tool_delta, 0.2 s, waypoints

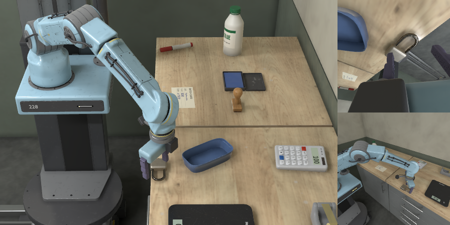R -20 1000 1152, 4 99 11, -64 11 -76, 72. Camera 1051, 0 59 81, 100 1 0

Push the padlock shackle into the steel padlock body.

R490501500504496458500
